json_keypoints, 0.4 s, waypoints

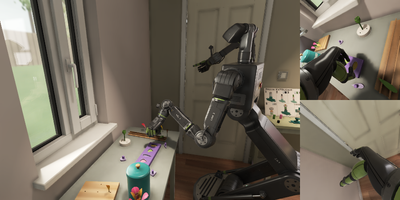R 434 -288 464, 93 14 -35, 5 -97 -25, 96, tips 15 -12 123, 21 106 124, 4 106 125, -13 107 122, -28 104 102. L 408 352 69, -3 -4 -100, -41 -91 5, 9, tips 17 -29 106, 18 -64 107, 6 -43 74, -10 -40 66, -21 -39 59. Base. Camera -188 1086 577, 62 -73 -27, -77 -64 -2
{"right": {"points": [323.2, -304.3, 506.5, 431.7, -231.9, 479.1, 437.1, -344.0, 449.7], "thumb": [14.9, -12.0, 123.1], "index": [21.1, 105.6, 124.2], "middle": [3.9, 106.3, 125.3], "ring": [-12.5, 106.7, 121.6], "little": [-28.1, 104.4, 102.2]}, "left": {"points": [412.2, 357.2, 188.8, 402.5, 338.6, 69.8, 414.4, 365.3, 68.2], "thumb": [17.2, -29.4, 105.7], "index": [17.7, -64.0, 107.3], "middle": [6.4, -43.3, 73.7], "ring": [-9.9, -39.9, 65.8], "little": [-21.0, -39.2, 59.3]}, "base": [0.0, 0.0, 0.000]}

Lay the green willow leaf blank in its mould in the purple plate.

{"right": {"points": [323.4, -304.5, 506.5, 431.9, -232.1, 479.0, 437.2, -344.2, 449.6]}, "left": {"points": [418.2, 319.7, 198.3, 408.0, 292.9, 80.9, 429.8, 311.8, 78.3], "thumb": [17.7, -29.9, 106.7], "index": [18.0, -64.5, 108.1], "middle": [6.4, -43.2, 74.7], "ring": [-9.9, -40.1, 66.7], "little": [-21.2, -39.3, 59.3]}}
